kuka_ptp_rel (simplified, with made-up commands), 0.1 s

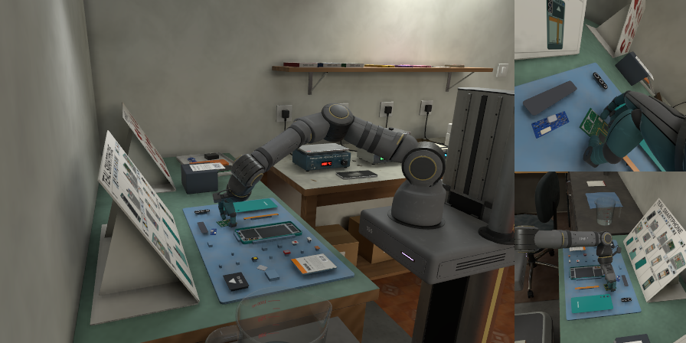R joints 46 66 63 80 -96 85 116, 562 -169 4, 1 -2 -100, 10 -99 2, 18, tips 12 17 91, 14 59 91, 5 37 56. Torso joints 523. Base. Camera 804 749 452, -32 -90 -30, -94 33 1

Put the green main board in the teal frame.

PTP_REL {A1 -2.12, A2 1.31, A3 -0.30, A4 -4.00, A5 1.05, A6 2.67, A7 2.32}
GRIP(14.8)
